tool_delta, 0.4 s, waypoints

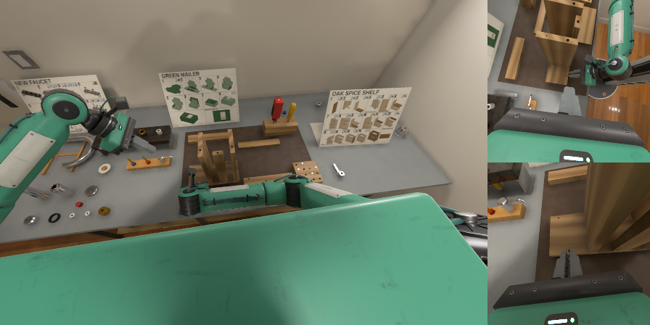R -209 687 307, -16 74 65, 97 1 23, 6. L -305 433 318, 48 87 7, 14 0 -99, 0. Base. Head -9 58. Camera 761, 0 85 53, 100 0 0

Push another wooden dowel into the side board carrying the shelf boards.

R513500519500500500494 L500500500 B500500500
